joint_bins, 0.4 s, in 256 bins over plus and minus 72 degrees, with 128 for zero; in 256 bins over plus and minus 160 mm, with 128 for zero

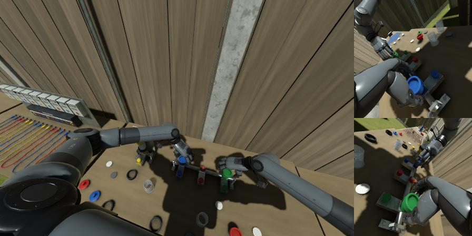R joints 26 61 -54 107 83 -45 -45, 473 -171 104, 1 -1 -100, 19 98 -1, 58, tips 17 9 124, 27 84 125, 6 84 125, -16 84 121. L joints 43 50 -65 96 96 -56 -66, 476 94 105, 0 0 -100, 25 97 0, 58, tips 17 -9 124, 27 -84 124, 6 -84 124, -16 -84 121. Torso joints 836. Base. Camera 130 24 776, 70 21 -68, 29 -96 0

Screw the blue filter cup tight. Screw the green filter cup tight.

148 111 123 101 150 82 59 156 128 128 128 128 128 128 128 128 128 128 128 128 99 133 138 151 54 151 228 154 128 128 128 128 128 128 128 128 128 128 128 128 128 128 128 128
